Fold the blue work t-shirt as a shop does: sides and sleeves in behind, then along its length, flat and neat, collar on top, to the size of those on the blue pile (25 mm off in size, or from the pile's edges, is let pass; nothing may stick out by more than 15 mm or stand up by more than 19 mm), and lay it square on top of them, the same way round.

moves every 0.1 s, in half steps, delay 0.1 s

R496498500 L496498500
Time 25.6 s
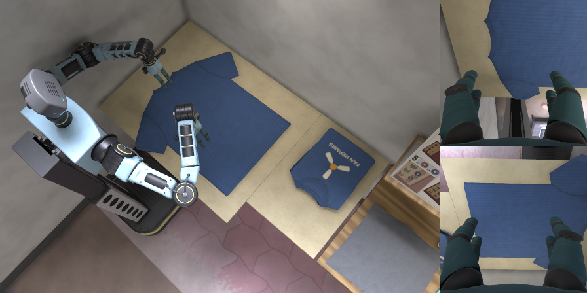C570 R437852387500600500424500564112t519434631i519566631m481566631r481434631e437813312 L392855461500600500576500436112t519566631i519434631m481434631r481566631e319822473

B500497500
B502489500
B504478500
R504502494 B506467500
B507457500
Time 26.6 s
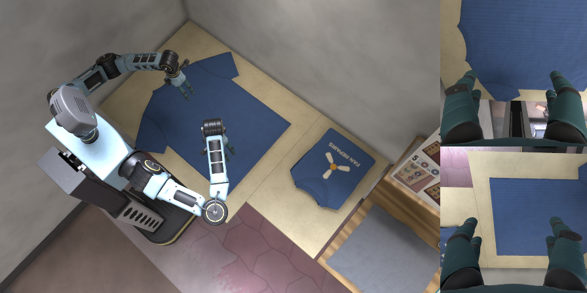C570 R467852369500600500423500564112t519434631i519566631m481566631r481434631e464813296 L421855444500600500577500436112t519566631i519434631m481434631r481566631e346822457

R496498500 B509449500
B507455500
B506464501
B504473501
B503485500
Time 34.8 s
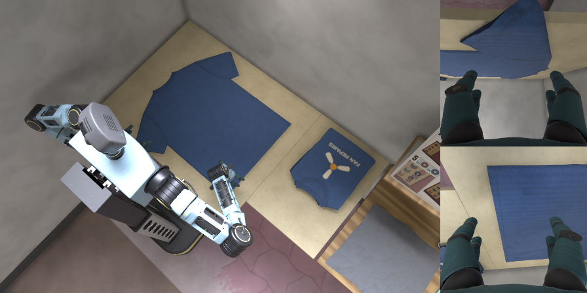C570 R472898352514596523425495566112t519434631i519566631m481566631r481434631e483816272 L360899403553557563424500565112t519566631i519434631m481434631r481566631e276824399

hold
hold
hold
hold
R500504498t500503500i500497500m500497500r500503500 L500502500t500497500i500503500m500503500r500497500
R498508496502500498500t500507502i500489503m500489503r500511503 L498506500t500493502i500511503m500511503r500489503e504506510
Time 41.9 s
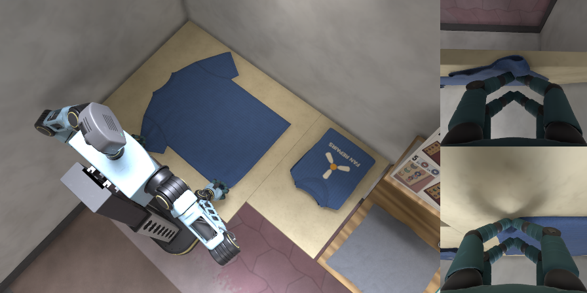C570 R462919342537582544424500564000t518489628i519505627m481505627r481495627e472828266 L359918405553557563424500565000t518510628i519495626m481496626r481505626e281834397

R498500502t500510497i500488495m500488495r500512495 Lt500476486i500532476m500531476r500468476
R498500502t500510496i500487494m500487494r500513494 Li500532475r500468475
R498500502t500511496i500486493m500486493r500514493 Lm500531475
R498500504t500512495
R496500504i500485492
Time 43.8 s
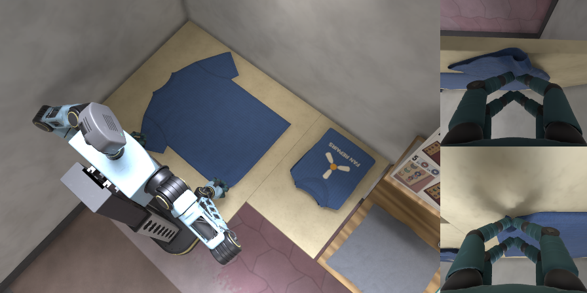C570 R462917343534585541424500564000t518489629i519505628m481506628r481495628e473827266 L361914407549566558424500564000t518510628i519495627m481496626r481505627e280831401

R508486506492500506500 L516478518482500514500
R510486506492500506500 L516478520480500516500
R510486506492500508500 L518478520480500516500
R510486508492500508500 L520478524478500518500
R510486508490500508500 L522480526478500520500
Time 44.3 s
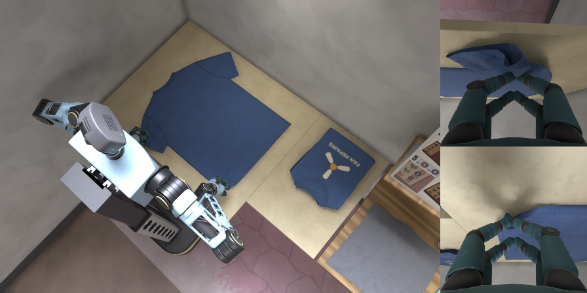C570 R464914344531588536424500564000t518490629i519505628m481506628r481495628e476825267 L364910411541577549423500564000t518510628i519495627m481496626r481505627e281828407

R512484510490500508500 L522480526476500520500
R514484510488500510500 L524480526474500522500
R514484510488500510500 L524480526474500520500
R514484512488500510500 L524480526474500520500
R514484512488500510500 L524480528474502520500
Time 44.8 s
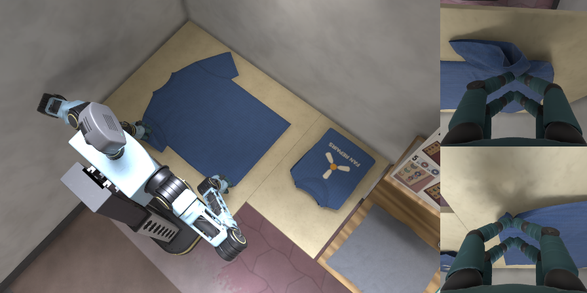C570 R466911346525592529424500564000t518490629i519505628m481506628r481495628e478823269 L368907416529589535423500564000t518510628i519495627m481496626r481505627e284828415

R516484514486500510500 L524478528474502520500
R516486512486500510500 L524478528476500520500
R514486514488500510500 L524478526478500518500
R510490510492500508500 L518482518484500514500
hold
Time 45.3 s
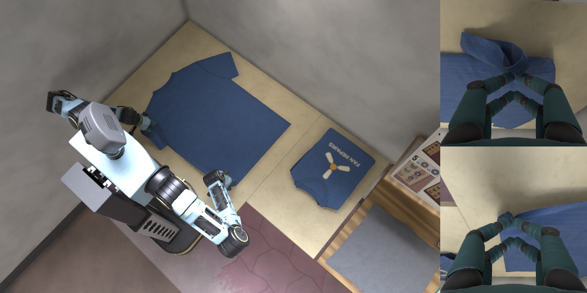C570 R469909349519596521424501565000t518490629i519505628m481506628r481495628e480823271 L372903422517596521423500564000t519510628i519495627m481496626r481505627e289831420

hold
L500498498498500500500
hold
hold
R504496502496500504500 L506492510494500506500
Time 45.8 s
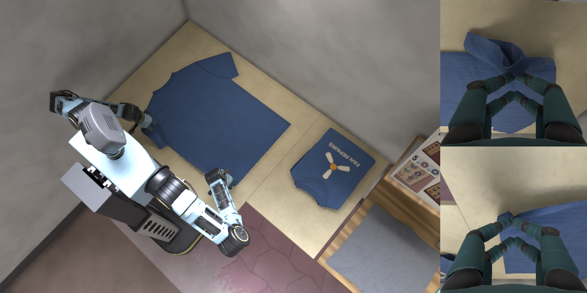C570 R469908349517597520424500565000t518490629i519505628m481506628r481495628e480823272 L373902422515597517424500564000t519510628i519495627m481496626r481505627e291833421

R508492508492500506500 L514486518488500510500
R514490512488500510500 L522480526484500514500
R516490514486500510500 L526478528482500514500
R516490514486500512500 L526478528482500514500
R514490516486500512500 L526478528482500514500
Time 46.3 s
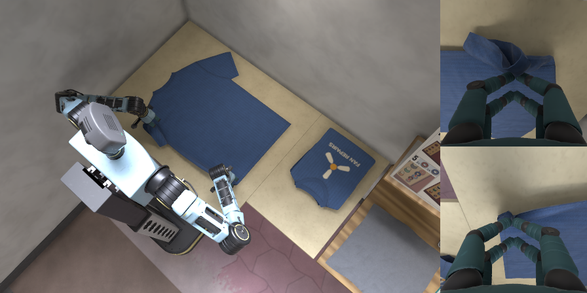C570 R471907351512598514424500565000t518490629i519505628m481506628r481495628e481824274 L376899426508599509423500564000t519510628i519495627m481496626r481505627e295836423

R514490514486500512500 L524478528484500514500
R514488516486500512500 L526478528484500512500
R516490516486500510500 L526476528486500512500
R516490518486500510500 L526478528486500512500
R516492516486500512500 L526478528488500510500
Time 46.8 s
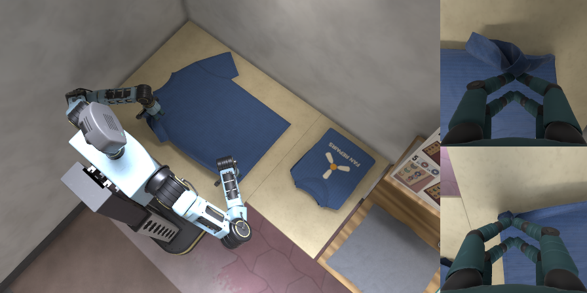C570 R474905354504600504424501565000t518490629i519505628m481506628r481495628e482828278 L382895431499600498423500564000t519510628i519495627m481496626r481505627e305842426

R516490516486500512500 L524478528488502510500
R518492518486500512500 L524478528488502510500e550506526
R518490518486500512500 L524480528490500510500e548496534
R518492520486500512500 L526480528490500508500e546486540
R516492518486500512500 L524480528492500506500e540480538
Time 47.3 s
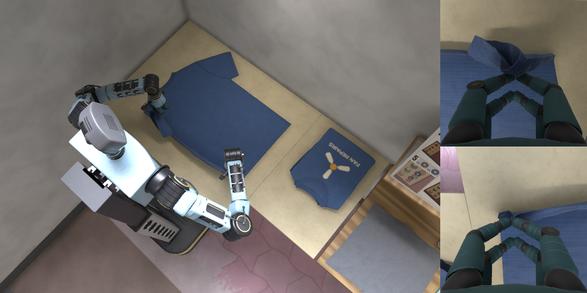C570 R478904357496600495424500565000t518490629i519505628m481506628r481495628e483832284 L387891437491599490424500565000t519510628i519495627m481496626r481505627e315845431

R510494514 L516484520494500504500e528482528
L508490512
R500498502498498502500 L502496504
hold
hold
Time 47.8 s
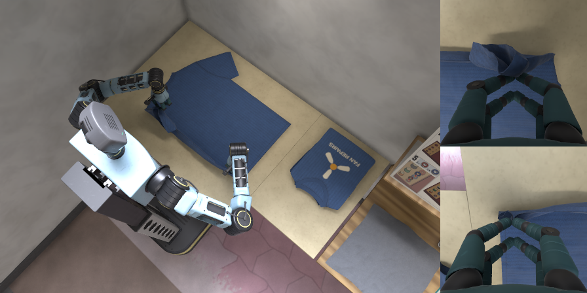C570 R480903359491599489423500564000t518490629i519505628m481506628r481495628e483835290 L389889440489598487424500565000t519510628i519495627m481496626r481505627e320842436

hold
hold
hold
hold
hold
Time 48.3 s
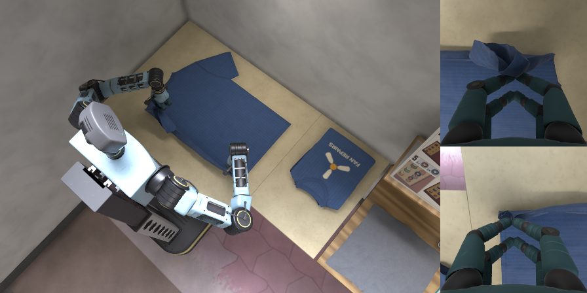C570 R480903359491599489423500564000t518490629i519505628m481506628r481495628e483835290 L389889440489599487424500565000t519510628i519495627m481496626r481505627e320842436

hold
hold
hold
L500500500
R504500504496500504500 L508500508496500504500e518494512
R510502510492500506500 L516502518492500506500e532488522
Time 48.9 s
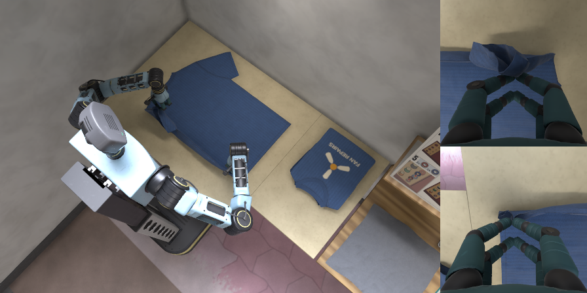C570 R480903359491599489423500564000t518490629i519505628m481506628r481495628e483835290 L389889440489598487424500565000t519510628i519495627m481496626r481505627e320842436

R514502514490500508500 L524504526488500510500e544482528
R516504518488500510500 L526506530488500510500e550480530
R516504516488500510500 L526506532488500510500e552478527
R514504516488500510500 L526508530488500510500e552476527
R514504516488500510500 L526508530488500510500e554476525
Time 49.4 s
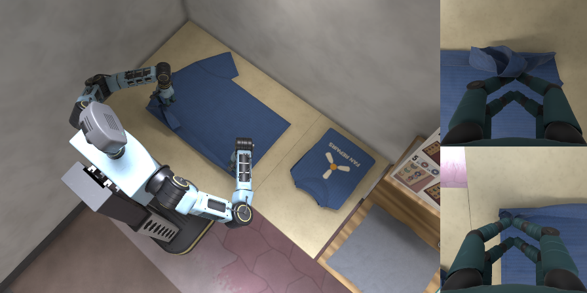C570 R483904362485597482423500564000t518490629i519505628m481506628r481495628e483838296 L394890445482596479424500565000t519510628i519495627m481496626r481505627e328839440

R514506514486500510500 L526510530488500510500e556478521
R516506516486500510500 L526512532488500510500e558484513
R514508516486500510500 L526514530488500510500
R514510516486500510500 L524516530488500510500i500533474
R514512514486500510500 L524520528490500510500
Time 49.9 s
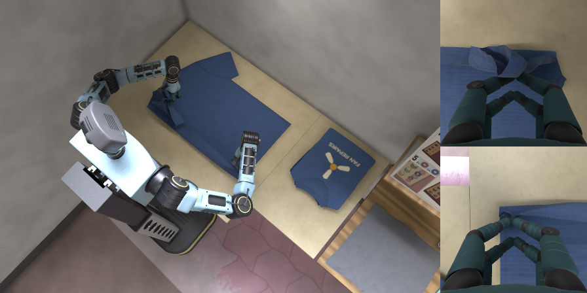C570 R486905365478594473423500564000t518490629i519505628m481506628r481495628e483840305 L399893451475592471424500565000t519510628i519495627m481496626r481505627e339835444

R514514514486500510500 L524522528490500508500
R512512514488500510500 L524524526490500508500
R508508510492500508500 L516518518t500475485
R504504504 Lm500532475
hold
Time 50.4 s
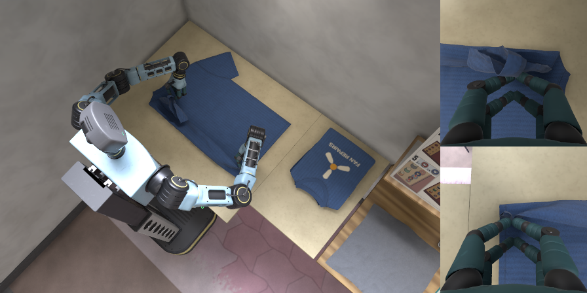C570 R488908368471589465423500564000t518490629i519505628m481506628r481495628e482841314 L404897457470588464424500564000t519510628i519495627m481496626r481505627e352834443

hold
Lm500532474r500467474
hold
hold
hold
hold
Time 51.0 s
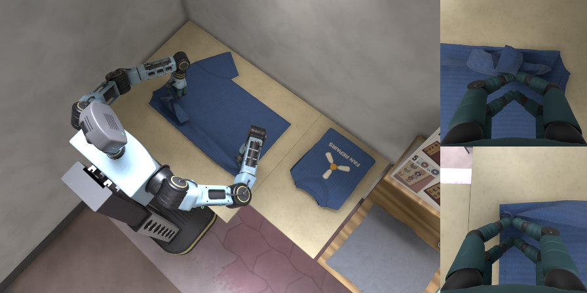C570 R488908368471589465423500564000t518490629i519505628m481506628r481495628e482841315 L404897457470588464424500565000t519510628i519495627m481496627r481505627e353834443

R496498498
hold
R498498498 L498498498
hold
hold
R498498498
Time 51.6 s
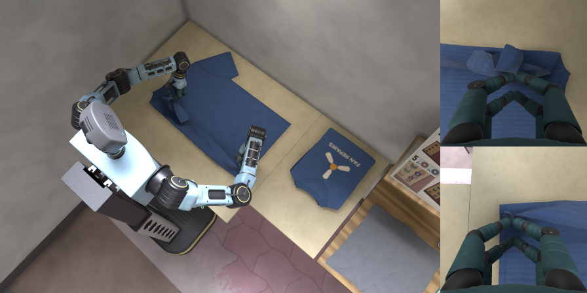C570 R488908368471589465423500564000t518490629i519505628m481506628r481495628e482841315 L404897457470588464424500565000t519509628i519495627m481496627r481505627e353834443

R496498496 L496498496 B501500500
R494498494 L494498494 B502500500
R494500492 L492498492 B504500500
R492500490 L490500490 B505500500
R488500488 L488500486 B507500500
R486498484 L486500484 B508500500
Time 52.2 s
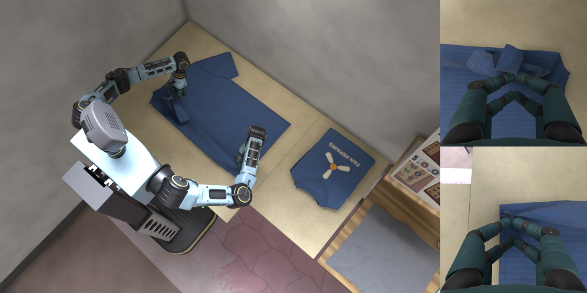C570 R488908368471589465423500564000t518490629i519505628m481506628r481495628e483842315 L404897457470589464424500565000t519509628i519495627m481496627r481505627e352835444

R484498480 L484498480 B510500500
R482498476 L482498478 B511500500
R480500474 L478498474 B512500500
R478498474 L476500472 B513500500
R474498472 L474500470 B514500500
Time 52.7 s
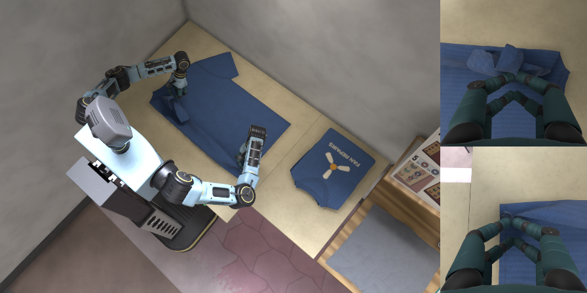C570 R489908368471589465423500564000t518490629i519505628m481506628r481495628e486842315 L405897457470589465424500565000t519509628i519495627m481496627r481505627e351836448

R474498470 L474500470 B515500500
R472500466 L472500468 B515500500
R472500466 L472498466 B516500500
R470500464 L470498464 B517500499
R470498464 L470498464 B517500499
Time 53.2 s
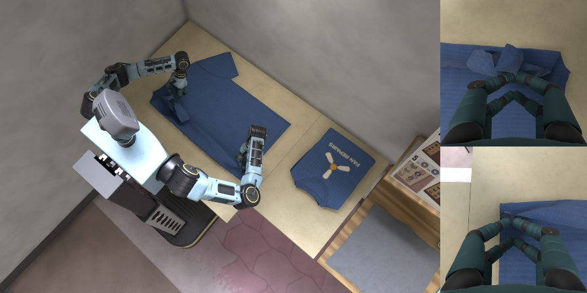C570 R489908369471589465423500564000t518490629i519505628m481506628r481495628e491841314 L405897458470589465424500564000t519509628i519495627m481496627r481505627e349837454

R470498464 L470500464498500502500 B517500500
R470498464 L470500464 B517500500
R470498464 L468498464 B517500500
R470500464 L470498464 B517500500
R470500464 L470498464 B517500500
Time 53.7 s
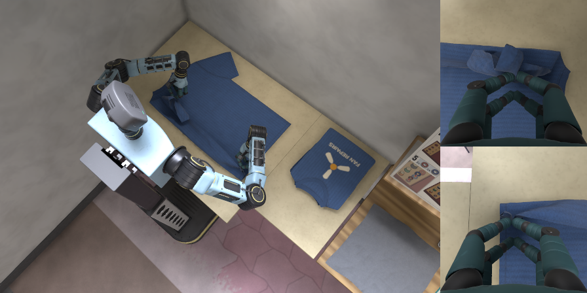C570 R489908369471589465424500564000t518490629i519505628m481506628r481495628e497840314 L405897458470588464424500565000t519509628i519495627m481496627r481505627e348838460

R470500464 L470500466 B516500500
R472498466 L472500468 B515500500
R474498468 L472500468 B515500500
R474498470 L474498470 B514500500
R476500472 L476498472 B513500500
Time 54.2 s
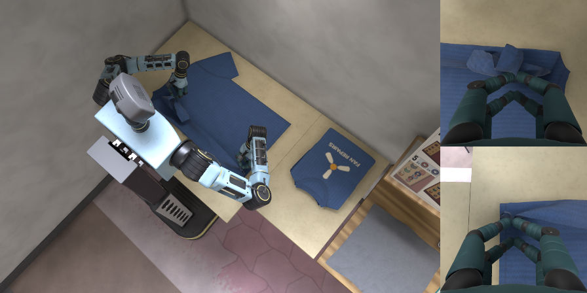C570 R489908368471589465424500564000t518490629i519505628m481506628r481495628e502838314 L405897458470588464424500565000t519509628i519495627m481496627r481505627e347838465

R478500474 L478498474 B511500500
R480498476 L480498476 B510500500
R482498478 L482500478 B509500500
R484498482 L484500480 B508500500
R488500484 L486500484 B507500500
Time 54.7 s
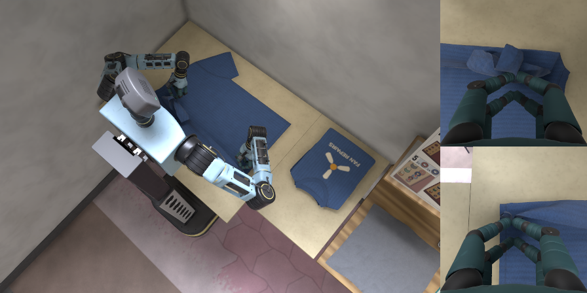C570 R489908368471589465424500564000t518490629i519505628m481506628r481495628e505836314 L405897457469588464424500565000t519509628i519495627m481496627r481505627e346838469

R490500488 L488498488 B505500500
R492500490 L490498490 B503500500
R494498492 B502500500
hold
L498500498
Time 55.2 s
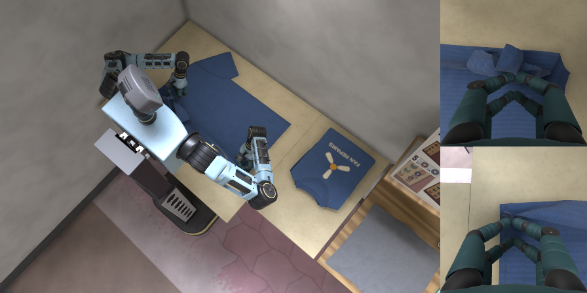C570 R489908368471589465423500564000t518490629i519505628m481506628r481495628e507835314 L404897457469588464424500565000t519509628i519495627m481496627r481505627e346837470

hold
R498500500
hold
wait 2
R502504502496500504500 L504508506496500504500
R506508506490500508500 L510516514492500508500
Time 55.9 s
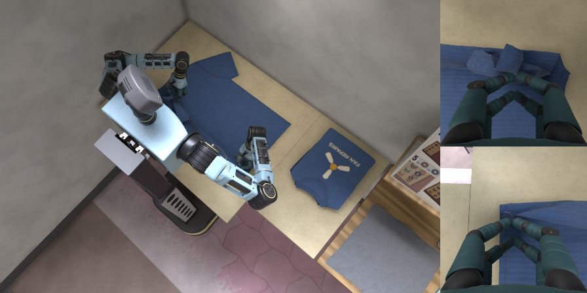C570 R489908368471589465424500564000t518490629i519505628m481506628r481495628e507835314 L404897457469588464424500565000t519509628i519495627m481496627r481505627e346837470

R508512510486500510500 L516522520486500510500
R510514512486500512500 L520524520486500512500e550510506
R508512512486500512500 L518524520486500512500e554506507
R508512510486500512500 L516524520486500512500e554502509
R508512510486500510500 L516524518486500512500e554502507
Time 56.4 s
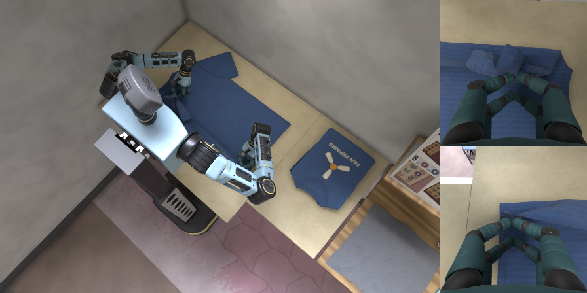C570 R490910370464583458424500565000t518490629i519505628m481506628r481495628e506839320 L408901461463582456424500565000t519509628i519495627m481496627r481505627e353840471

R508512510488500510500 L516524518486500512500e556502505
R506512510488500510500 L514524516486500512500e558502503
R506512508488500510500e500510540 L512524514486500512500e556500499
R506512506488500510500e504506540 L512526512488500510500e558500497
R506512506488500508500e506504540 L512526512488500510500e560500495
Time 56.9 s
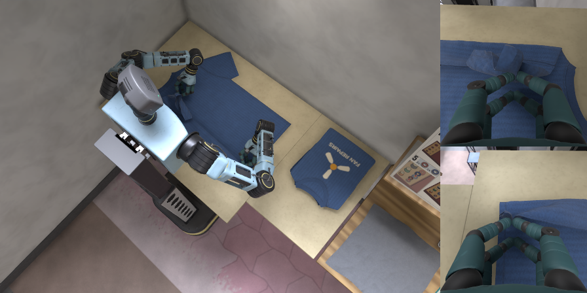C570 R492912372458576451424500565000t518490629i519505628m481506628r481495628e505843327 L410906464456573448424500565000t519509628i519495627m481496627r481505627e364840472

R506512506488500508500e504504540 L510526512488500510500e562500493
R506512506490500508500e504504540 L510526512488500510500e566500489
R506510506490500508500e502504540 L510526510488500510500e570502485
R504510506490500508500e502504538 L508528508488500510500
R504510506490500508500e502504540 L508528508490500510500
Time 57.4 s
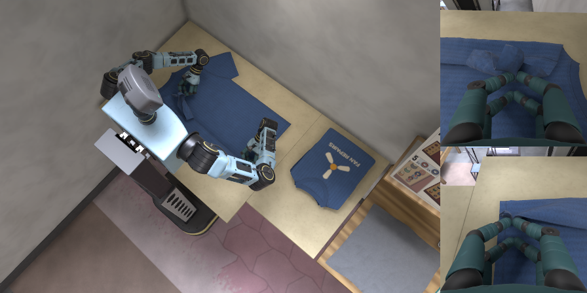C570 R493915373453569445424500565000t518490629i519505628m481506628r481495628e506844334 L413911466451565441423500564000t519509628i519495627m481496627r481505627e376840470

R502512504492500508500e502502538 L506526506490500510500
R502508502494498506500 L504518504
hold
hold
hold
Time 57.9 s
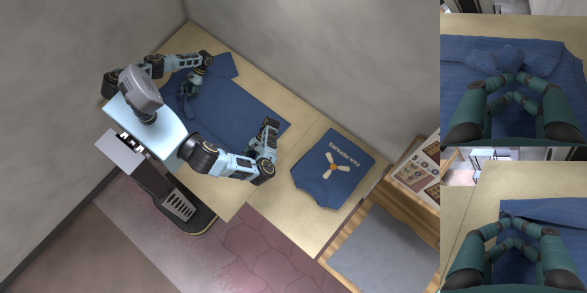C570 R494917374451564441423500564000t518490629i519505628m481506628r481495628e506844340 L414915467448559438423500564000t519509628i519495627m481496627r481505627e389841465

hold
hold
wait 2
R500500502 L500500502502500498500
R502500502502502498500 L504500506506500494500
R504500504 L508500510508500492500
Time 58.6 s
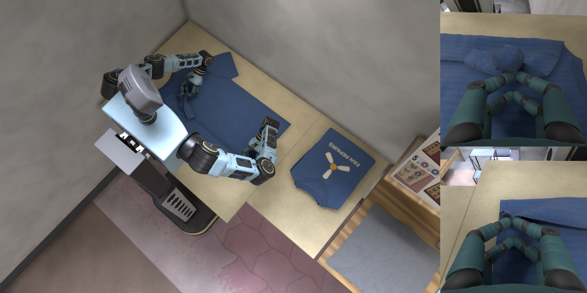C570 R494917374451564441423500564000t518490629i519505628m481506628r481495628e506844340 L414916468448559438423500564000t519509628i519495627m481496627r481505627e390841465

R506500506504500496500 L510500512510500492500
R506500506504500496500 L510500512510500492500
R504500506504500496500 L510502512510500492500
R504500504504500496500 L508500512510500492500
R504500504m500485493r500514493 L508500512510500492500
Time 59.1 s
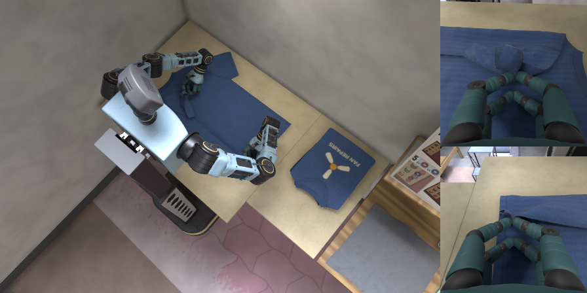C570 R495917375452567443424500565000t518490629i519505628m481506628r481495628e507844340 L417916470451566442423500564000t519509628i519495627m481496627r481505627e388840466

R504500504504500498500t500511495i500485493m500486493 L506500508
Ri500486493 Lt500477487i500531477m500530477r500469477
R500500500t500508497i500491496m500491496r500509496 Lt500480489i500527481m500526481r500473481
Rt500501500i500502501m500502501r500498501 Lt500482490i500526483m500525483r500475483
Rt500496502i500509503m500509503r500491503 Lt500487494i500518489m500517490r500482489
Rt500495502i500511503m500510503r500490503 Lt500497500i500503499m500502499r500497499
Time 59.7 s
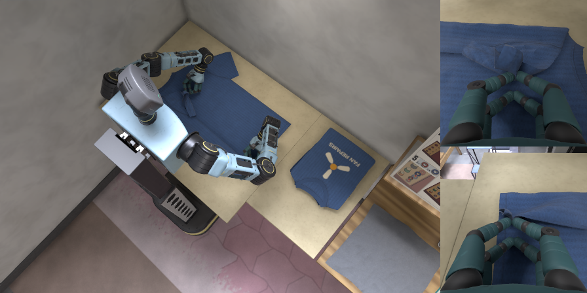C570 R496917376453568444424500565000t518489630i519506628m481506628r481494628e507843340 L418917472453569445423500564000t519510628i519495627m481496627r481506627e387840467

Rm500508502r500492502 Lt500505503i500491504m500490504r500508504
Ri500505501 Lt500506503i500489504m500489504r500510504
Rt500499500 Lt500507502i500488504m500491503
Rt500497500i500503500m500503500r500497500 Lt500506501i500491502m500492502r500508501
Lt500503500i500496500
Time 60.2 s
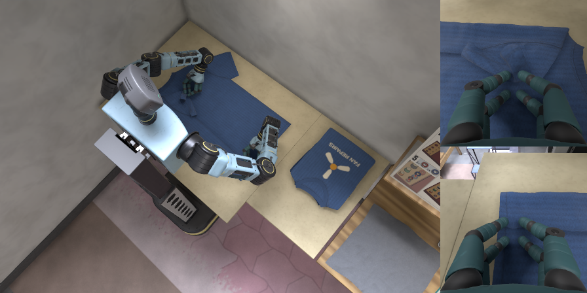C570 R496917376453568444424500565015t518485631i519516631m481515631r481485631e507843340 L418917472453569445423500564013t519515631i519486631m481487631r481513631e387840467

Ri500502500 Lm500497500
hold
Rt500497500i500503500m500503500r500497500 Lt500503500i500497500m500497500r500503500
hold
hold
hold
